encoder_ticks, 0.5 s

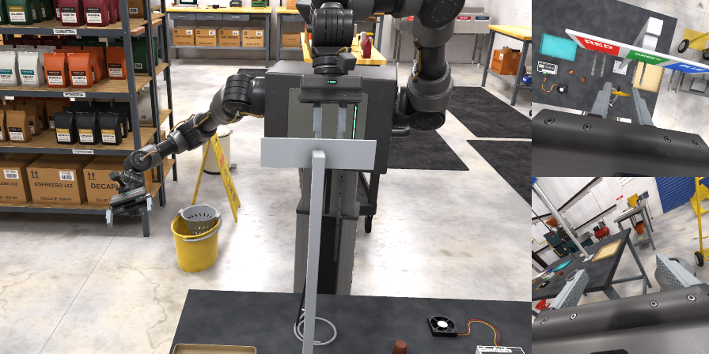R joints -49 36 45 98 -40 44 -135, 293 -540 148, 88 46 -7, 44 -87 -24, 110. L joints 144 -2 -119 80 -72 36 -2, 568 54 534, 37 8 -93, 19 -98 0, 29. Torso joints 844. Base. Camera 1435 141 840, -89 -21 -40, -24 97 1
1494,2462,2565,3166,1594,2554,510,110,3692,2031,697,2962,1233,2462,2030,29,844,0,0,2048

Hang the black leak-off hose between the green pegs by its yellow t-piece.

1495,2462,2564,3164,1594,2555,509,110,3667,1976,665,2864,1238,2486,1991,21,844,0,0,2048
